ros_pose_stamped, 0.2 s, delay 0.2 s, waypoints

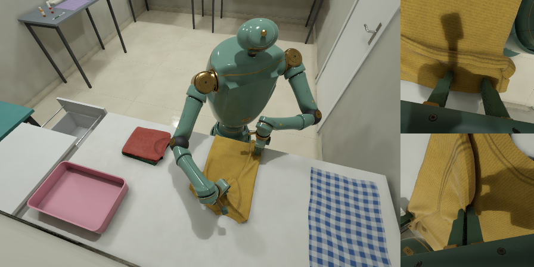R 512 -298 34, -19 51 -84, 26 -79 -55, 3. L 348 -27 16, 0 0 -100, -79 62 0, 45. Base. Camera 850 -512 964, -60 19 -78, 34 94 -3
right_pose: {position: {x: 0.5120, y: -0.2978, z: 0.0344}, orientation: {x: -0.946, y: -0.156, z: 0.054, w: 0.281}}
right_gripper: {position: 0.0027}
left_pose: {position: {x: 0.3484, y: -0.0267, z: 0.0161}, orientation: {x: -0.436, y: 0.900, z: 0.002, w: 0.000}}
left_gripper: {position: 0.0454}
base: {forward: 0.0000, left: 0.0000, turn_left: 0.000}

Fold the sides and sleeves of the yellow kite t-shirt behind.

right_pose: {position: {x: 0.5121, y: -0.3009, z: 0.0296}, orientation: {x: -0.936, y: -0.182, z: 0.055, w: 0.296}}
right_gripper: {position: 0.0007}
left_pose: {position: {x: 0.3489, y: -0.0257, z: 0.0116}, orientation: {x: -0.437, y: 0.899, z: 0.005, w: 0.000}}
base: {forward: 0.0001, left: -0.0002, turn_left: 0.000}
